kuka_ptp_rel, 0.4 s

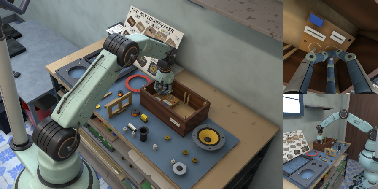R joints -8 49 71 -1 53 -81, 602 83 65, 0 0 -100, 1 100 0, 1, tips 0 -7 146, 8 4 146, -8 4 146. Torso joints 288. Base. Camera -233 -644 1115, 49 52 -70, 73 -68 0

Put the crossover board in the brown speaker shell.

PTP_REL {A1 -0.08, A2 2.18, A3 -1.73, A4 -0.28, A5 0.57, A6 0.74}
GRIP(13.1)
